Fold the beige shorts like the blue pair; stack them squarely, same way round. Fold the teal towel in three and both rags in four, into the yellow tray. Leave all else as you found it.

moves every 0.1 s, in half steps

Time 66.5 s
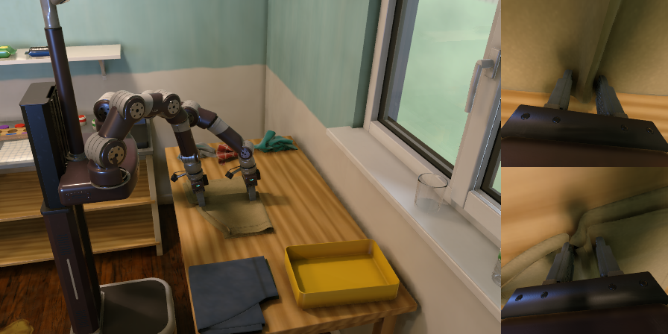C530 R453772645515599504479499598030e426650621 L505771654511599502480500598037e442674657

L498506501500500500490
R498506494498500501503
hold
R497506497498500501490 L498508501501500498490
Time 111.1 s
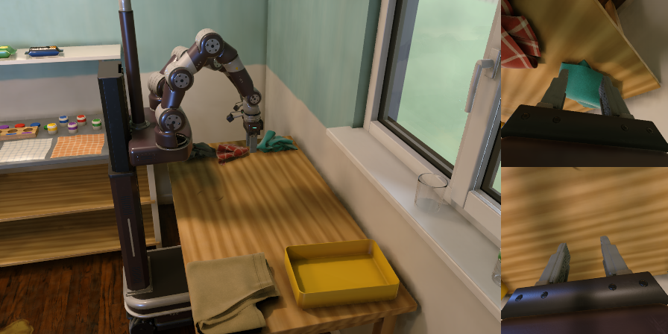C530 R506716663500600500477500597051e465603649 L513754789525593474569502572051e459652773

L498498499500472508500
L497500497499468511496
L498500499501468510500
L498500499501468510500
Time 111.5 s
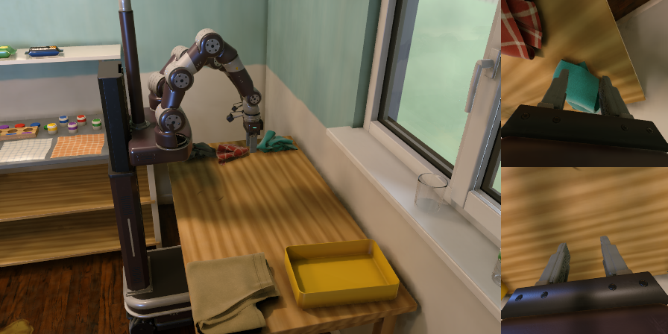C530 R506716663500600500477500597051e465603649 L513754788524595478553506585050e460650771

L498500499499470511500
L497500497499468511500
L496502499501468510500
L496502499501468510500
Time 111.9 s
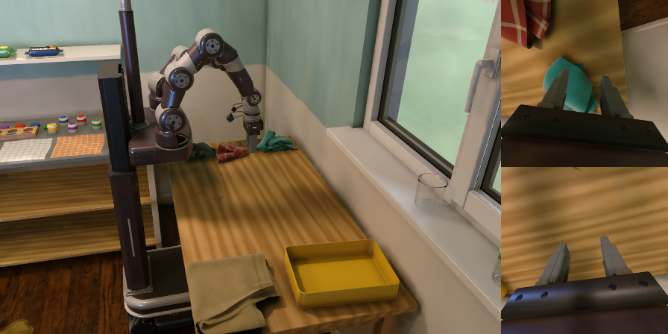C530 R506716663500600500477500597051e465603649 L512755789520597484527510596050e461649770

L497502497499470511500
L499502496499470511503
L497504497501468510500
L498504499501468510496
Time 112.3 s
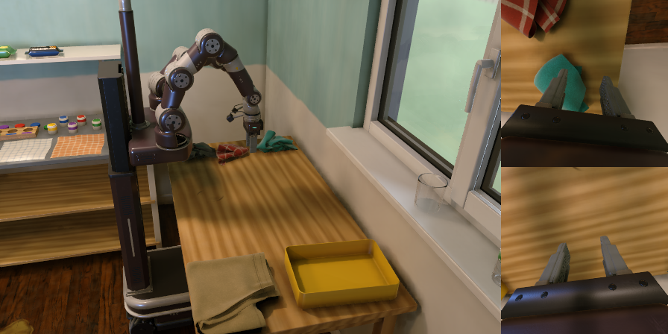C530 R506716663500600500477500597051e465603649 L512756788516598488502511599053e463649769

L495504497499468511500
L495504497499468511500
L498504499501468510500
L497504497501468510500
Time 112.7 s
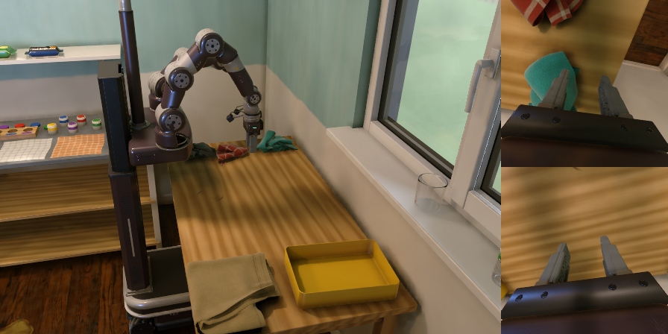C530 R506716663500600500477500597051e465603649 L512758788510599491477511597049e465650768

L497504497500468508500
L498506499500468508503
L499508498502468508500
L499510498504468505497
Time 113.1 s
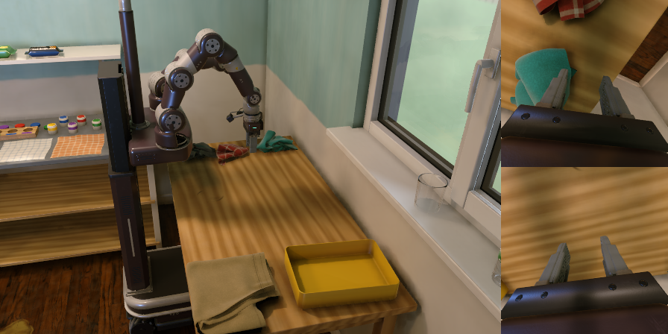C530 R506716663500600500477500597051e465603649 L511759788505600494454508588052e467652767

L499514498505468505500
L499518498504468505500
L499518498504468505500
L499522498504468505500
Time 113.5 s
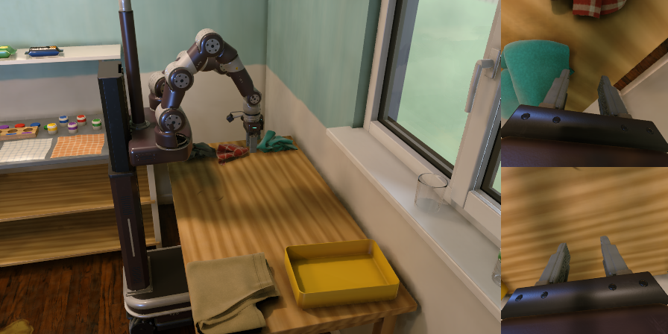C530 R506716663500600500477500597051e465603649 L512764788502600497433503574047e468655766

L501522498504470505500
L501524498503474503500
L501522498502486501500
L503520495502496499500
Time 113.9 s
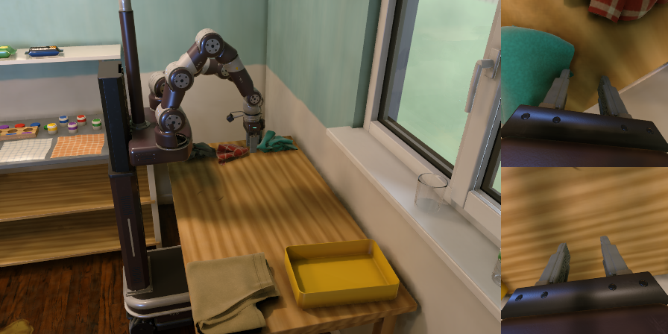C530 R506716663500600500477500597051e465603649 L512769787499600499421500561047e470661765

L509510489
L515504485
L520502482
L522500481
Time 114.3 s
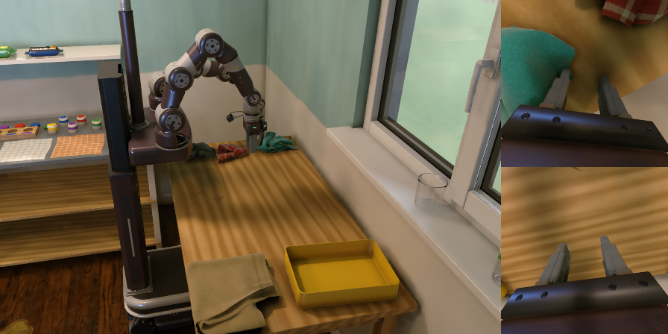C530 R505716663500600500477500597051e465603649 L515770785500600500421500561047e472663763

L518500484
L513500488
hold
hold
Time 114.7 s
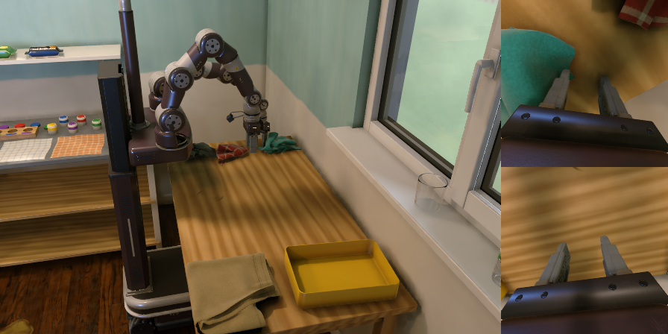C530 R506716663500600500477500597051e465603649 L519770783500600500421500561047e473665762

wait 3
L498498499
L496494499
L494490502
L494488502
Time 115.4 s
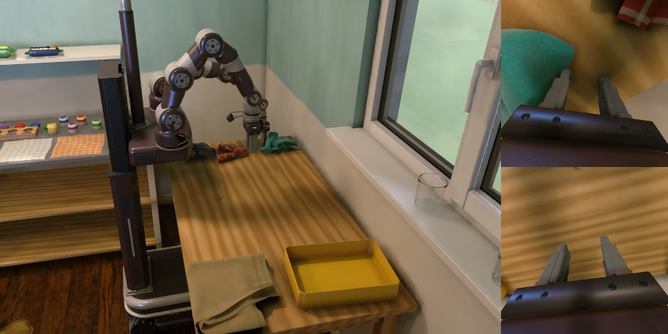C530 R506716663500600500477500597051e465603649 L518770783500600500421500561047e473663762

L499488498
L507492494
L512494490
L513496486500500500504
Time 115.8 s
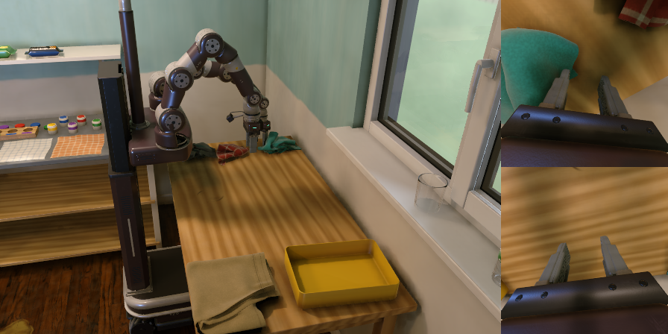C530 R506716663500600500477500597051e465603649 L519768782500600500421500561047e473663761

L515498485
L513498488
L510498491
L510498491
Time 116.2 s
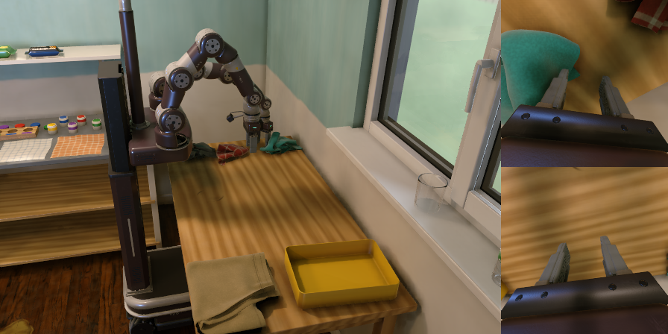C530 R506716663500600500477500597051e465603649 L522768779500600500421500561051e475664759

L509498493
L505500495
L501500496
hold
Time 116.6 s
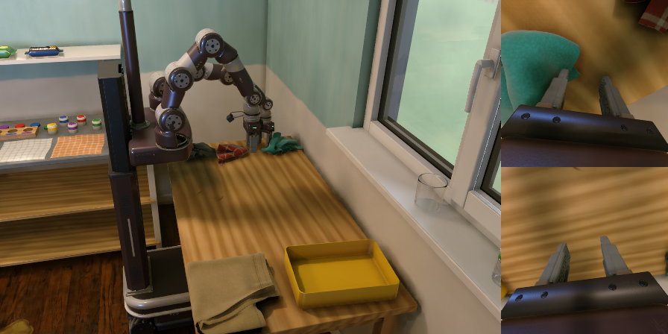C530 R506716663500600500477500597051e465603649 L524768778500600500421500561051e475665758

hold
L498500499
L499502498
hold
L500502500
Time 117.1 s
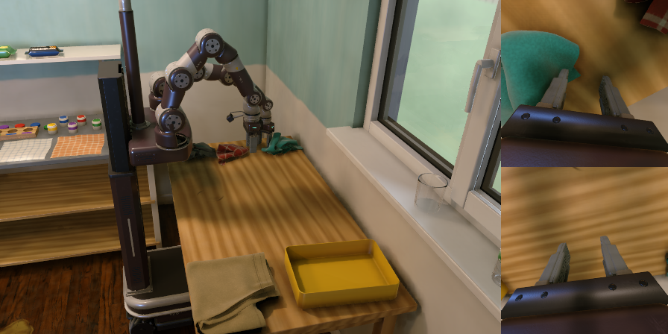C530 R506716663500600500477500597051e465603649 L524769778500600500421500561051e475666758

L500502500
L499502498
hold
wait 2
L500500500
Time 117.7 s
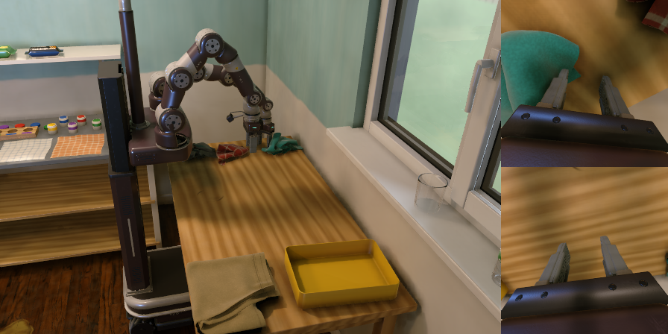C530 R506716663500600500477500597051e465603649 L524769778500600500421500561051e475667758

L500502500
hold
L498502499500500500492
L499502498
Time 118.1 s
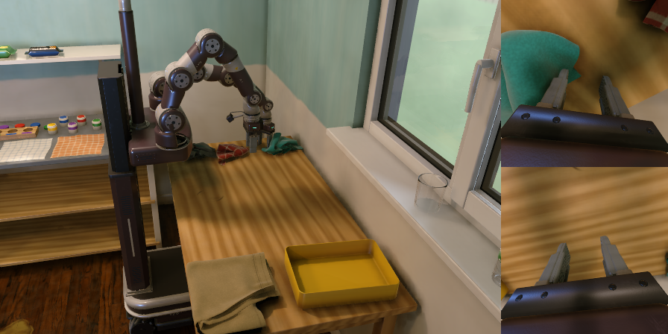C530 R506716663500600500477500597051e465603649 L525770778500600500421500561049e475667758

L503502495500500500487
L505500495
L503500495501500502493
L503502495
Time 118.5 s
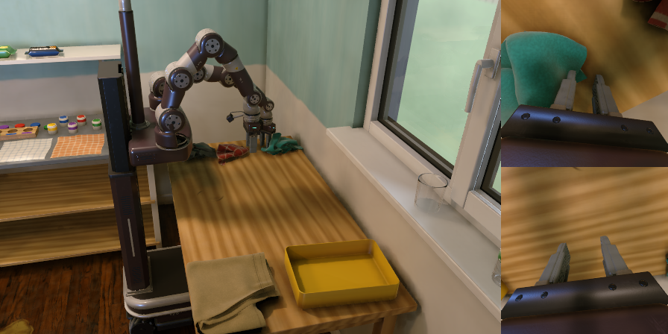C530 R506716663500600500477500597051e465603649 L526770777500600500421500561029e476668758

L503502495500500500493
L504500493
L502502493500500500493
L503502495
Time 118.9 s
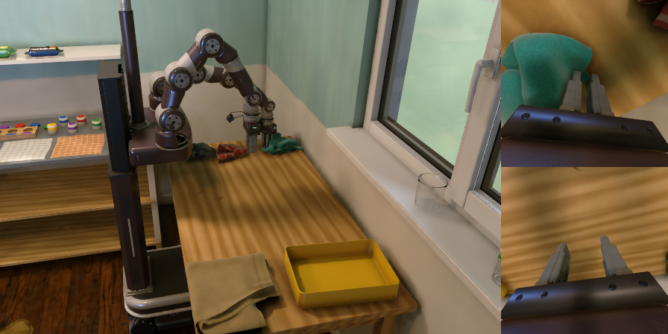C530 R506716663500600500477500597051e465603649 L527770776500600499421500561015e476669757

L503502495500500500494
L504502493
L504502493502500501493
L505500495
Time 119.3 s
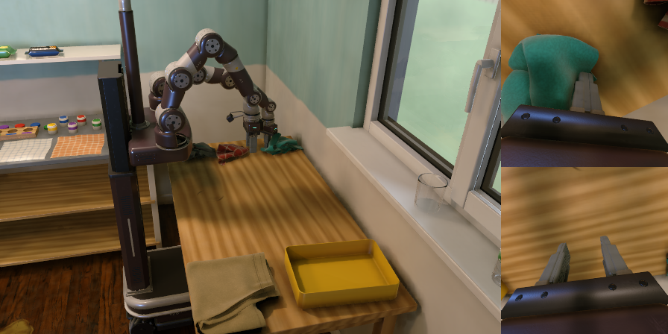C530 R506716663500600500477500597051e465603649 L528770775500600500421500561000e477670756

L503502495500500500500
hold
L499502498
hold
hold
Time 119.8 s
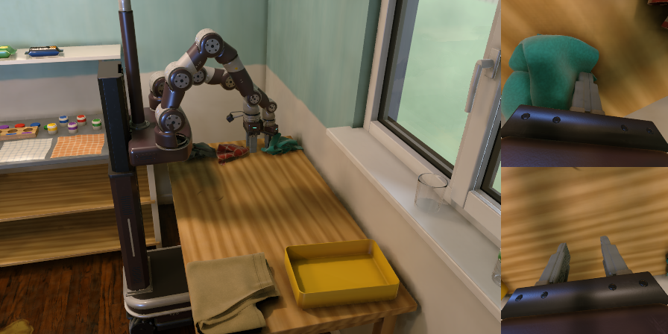C530 R506716663500600500477500597051e465603649 L529770775500600500421500561000e477671756

L498496499500500500514
L498486499500500500520
L498474501
L501464502500500500521
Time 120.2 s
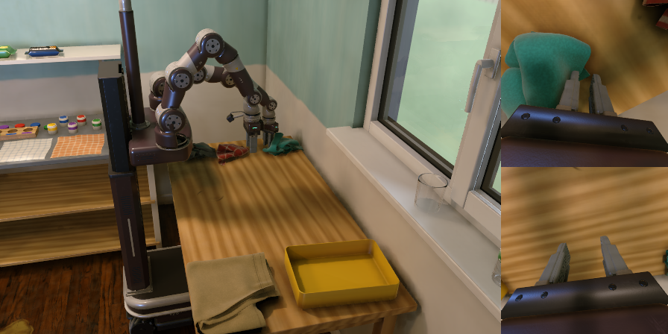C530 R506716663500600500477500597051e465603649 L529766775500600500421500561035e477668756

L504456507
L508450512500500500515
L513450515501508496500
L517454516504516493509
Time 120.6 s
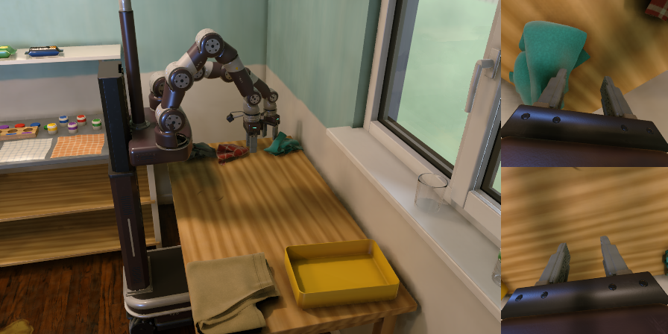C530 R506716663500600500477500597051e465603649 L531758777501600500422501563056e476661757

L520458513506518492500
L520466511504516493505
L517474510502514493500
L510482507503510495500
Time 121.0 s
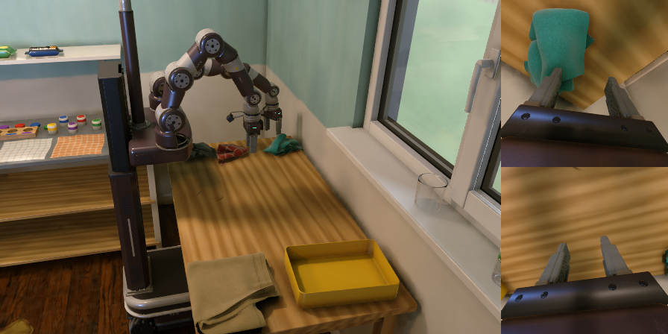C530 R506716663500600500477500597051e465603649 L536750780507600503432503573070e476657757

L505490503
hold
hold
hold
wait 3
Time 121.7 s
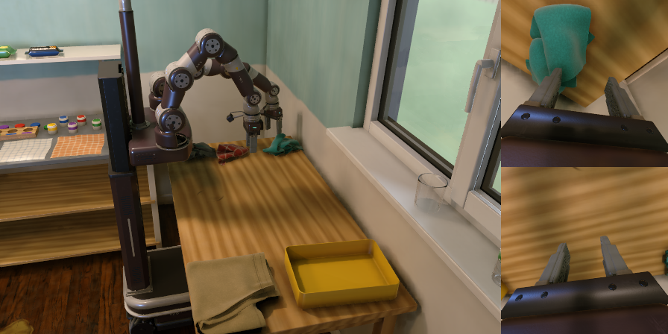C530 R506716663500600500477500597051e465603649 L536749781508600503432503573070e476657757

L497502497498498499494
L498506494496496499481
L498510492492492500500
L497514490490488501487
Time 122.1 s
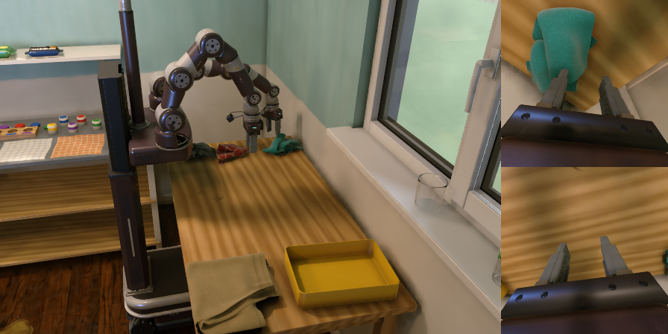C530 R506716663500600500477500597051e465603649 L536752779508600499429506570039e476659758

L497518490487488499500
L498520492489490499500
L499522496494494500500
L499522498
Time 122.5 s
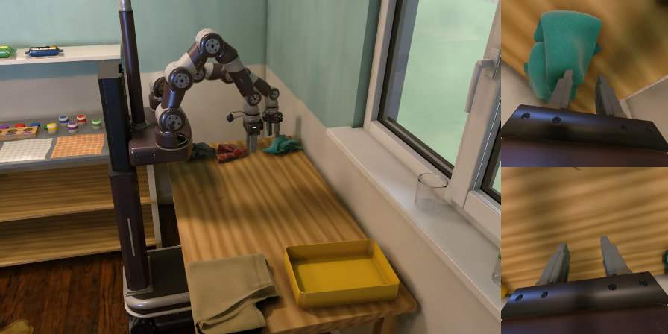C530 R506716663500600500477500597051e464603649 L536757778507599493425510565038e476664759

L498524499
L498522499
L498522499
L498524499
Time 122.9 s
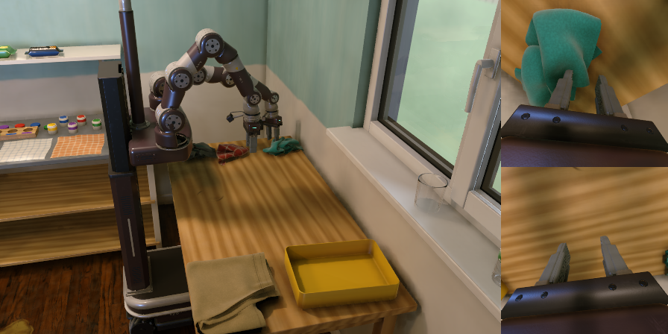C530 R506716663500600500477500597051e464603649 L536762778508599493425510565038e477669759

L499524498
L498524499
L498522499
L498518499
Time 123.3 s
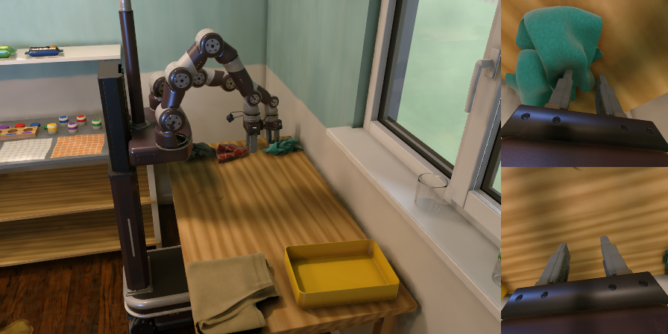C530 R506716663500600500477500597051e465603649 L536767778508599493425511565038e477674760

L498516499
L498512499
hold
L496510499
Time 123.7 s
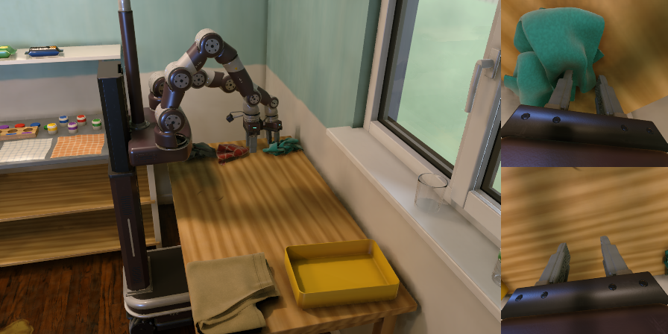C530 R505716663500600500477500597051e465603649 L537768778509599493425511565038e477676760

hold
L495508497501498502500
hold
hold
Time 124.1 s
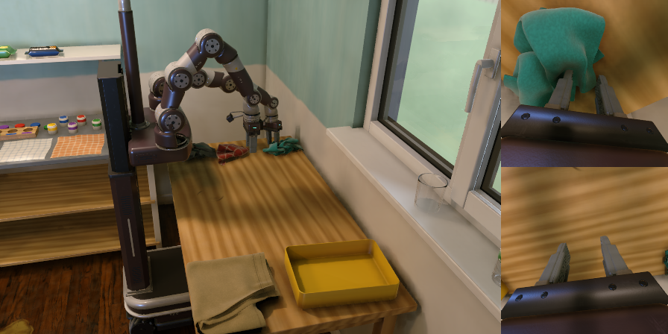C530 R505716663500600500477500597051e465603650 L537768778509599493424512565038e476676760

L497508497501500502490
L499508496501500502490
L501506496502500501490
L500504494502500501490
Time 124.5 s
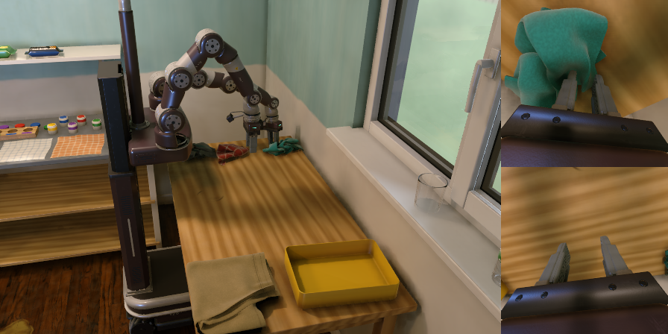C530 R506716663500600500477500597051e465603649 L537768778509599493425511565018e477676759

L500504494
L500504494501500502492
L500502494
L500502494500500500497
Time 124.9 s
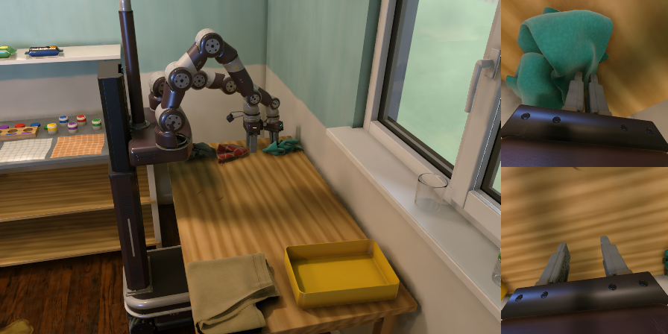C530 R506716663500600500477500597051e465603649 L538768777508599493424511565007e477677759

L500502494
L501500496
L501500496
L503500495
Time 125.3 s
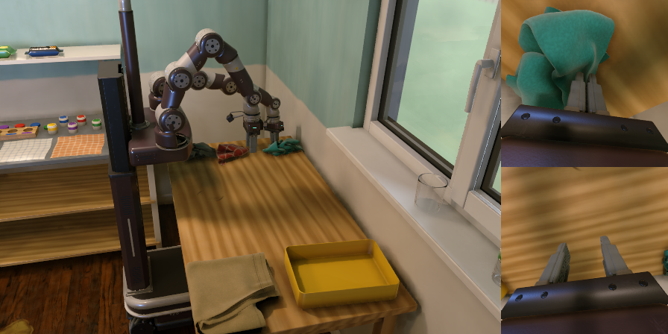C530 R506716663500600500477500597051e465603649 L539768776509599493425511565007e477678758

L501500496
hold
hold
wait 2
L498492499
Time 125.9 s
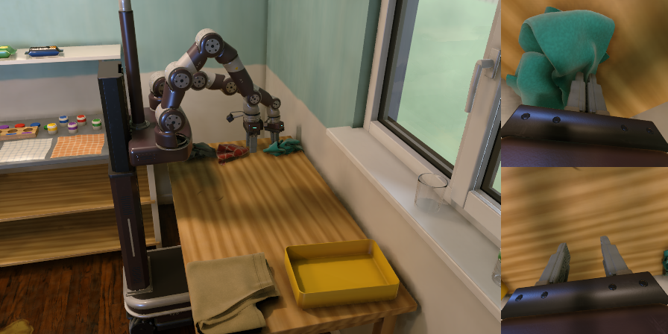C530 R506716663500600500477500597051e465603649 L539768776508599493425511565007e477678758

L497484497
L495474497
L493464498
L493454498
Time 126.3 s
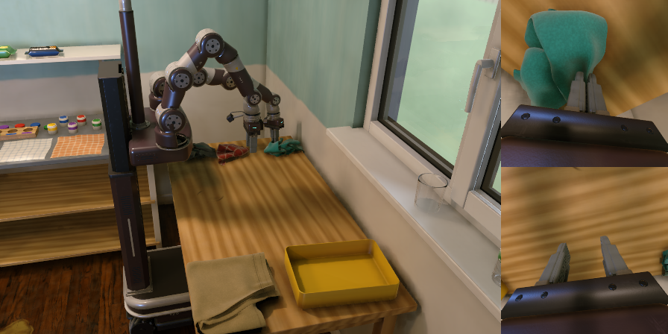C530 R506716663500600500477500597051e465603649 L538762776509599493425511565007e477671758

L491450496
L491448496501500502500
L488450495
L486450494
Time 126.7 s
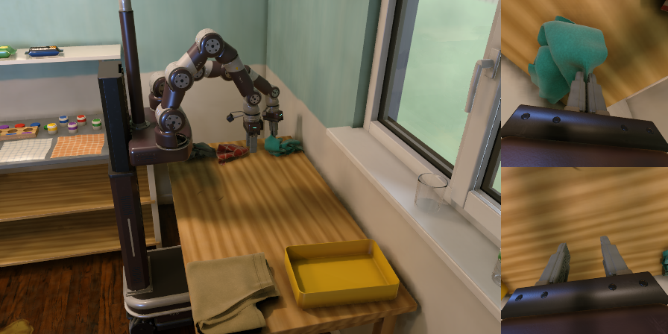C530 R506716663500600500477500597051e465603649 L536752775508599493424511565007e476660757

L485450492
L485454492
L488462493
L488472493
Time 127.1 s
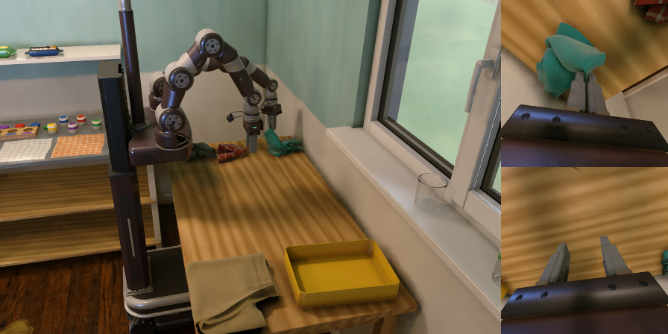C530 R506716663500600500477500597051e465603649 L534743774508599493424511565007e474650756

L490480494
hold
hold
hold
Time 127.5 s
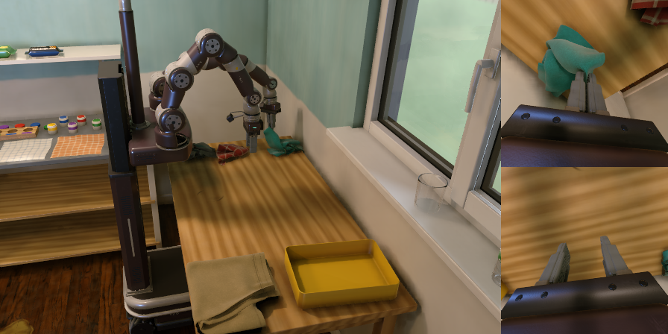C530 R506716663500600500477500597051e465603649 L533741773508599493424510565007e473647756

hold
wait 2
L497486497501496498500
L497472497503492495500
L495458495504488493500
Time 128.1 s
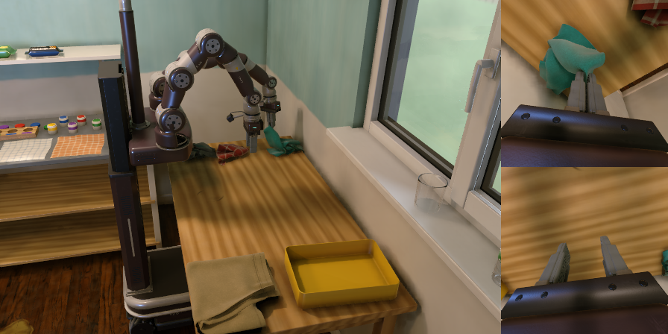C530 R506716663500600500477500597051e465603649 L533738773510599494423511562007e472644755

L492446494504484493500
L494434493506480490500
L495426495507478488500
L495422495507476488500
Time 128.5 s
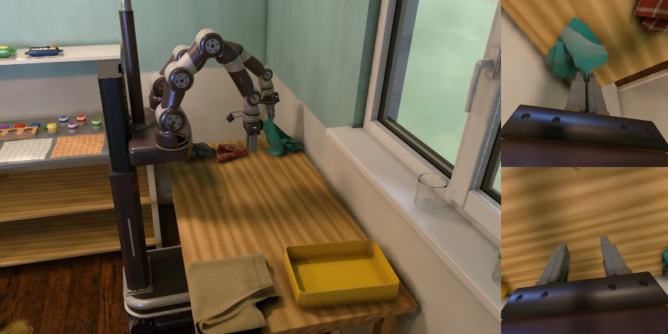C530 R506716663500600500477500597051e465603649 L532725772519598501416515551007e466631752

L495422495507476488500
L496422495504476486500
L496422493502478485500
L496424495499482484500
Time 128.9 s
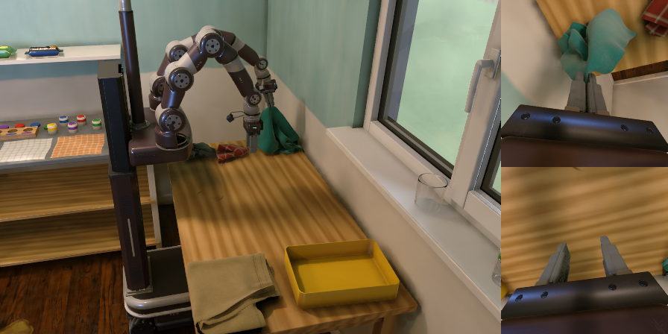C530 R506716663500600500477500597051e465603649 L531708771528596508410524536007e458619747

L498422494499484482500
L499420496496484480500
L498420494496482480500
L499422496499482482500
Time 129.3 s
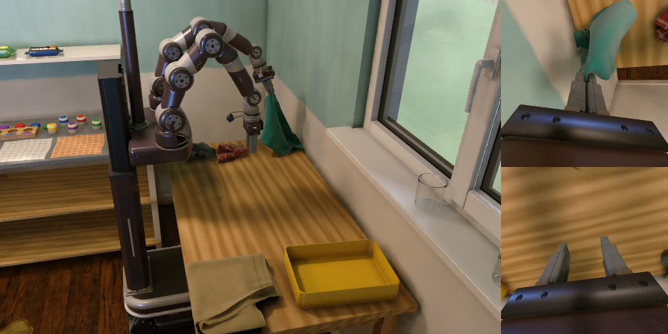C530 R506716663500600500477500597051e465603649 L531691770541590511411538524006e448609744

L501422496499484482500
L501422496496484480500
L499420496496484480500
L498420494496484480500
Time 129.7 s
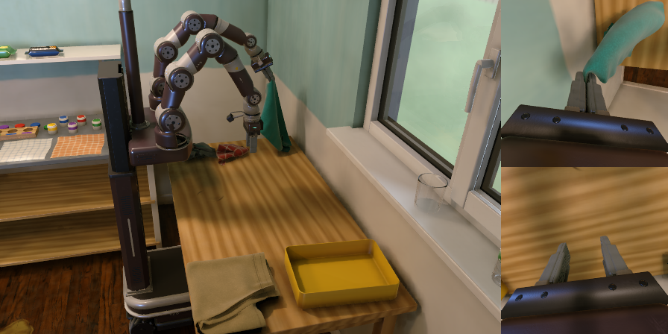C530 R506716663500600500477500597051e465603649 L532674769552584516415551512006e439603740

L498422494496486480500
L498420494495490481500
L498420494495490483500
L498420494495490483500
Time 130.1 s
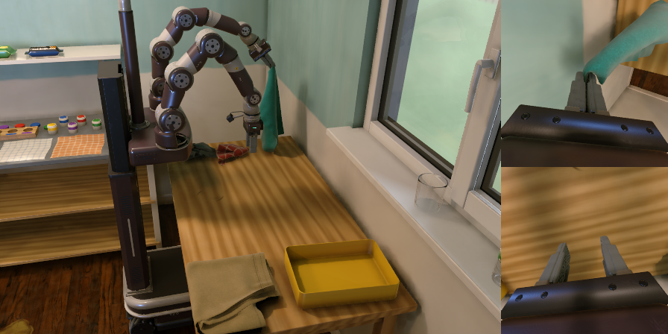C530 R506716663500600500477500597051e465603649 L532658768562576518422563502006e431598737

L498420494495490481500
L496420495495490481500
L496422495495490483500
L496428495496492485500
